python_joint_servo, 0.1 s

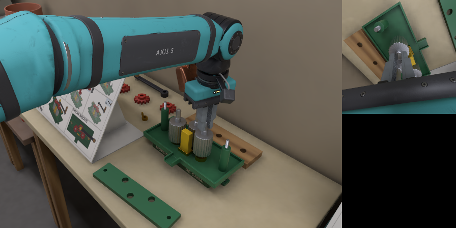R joints -11 -12 112 0 80 -71, 522 89 154, 0 1 -100, -99 14 0, 12. Base. Camera 88 -318 591, 51 64 -57, 80 -60 4
arm.servo_j([-0.187, -0.213, 1.960, 0.006, 1.388, -1.241])
arm.gripper.move(0.012)
base.move(0.000, 0.000, 0.000)

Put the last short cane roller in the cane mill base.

arm.servo_j([-0.188, -0.211, 1.978, 0.006, 1.369, -1.240])
arm.gripper.move(0.000)
